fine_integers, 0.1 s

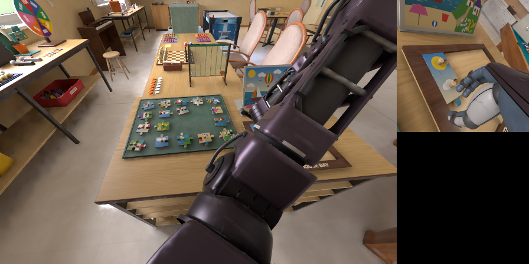R 41 -532 68, 0 0 -100, -46 -89 0, 32, tips 13 17 105, 20 61 105, 5 61 105, -9 34 55, -19 34 49. Base. Head -60 48. Camera 89 -71 510, 34 -58 -74, -87 -50 0
4117,-53208,6848,30490,-7453,70,3154,1272,1704,10451,2036,6104,10541,515,6132,10546,-857,3354,5510,-1866,3404,4863,0,0,0,-10473,8364

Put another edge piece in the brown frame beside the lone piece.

11188,-52295,6805,30502,-7456,80,3161,1280,1714,10452,2033,6110,10539,509,6175,10538,-867,3337,5444,-1839,3405,4803,8,-8,-1,-10470,8364
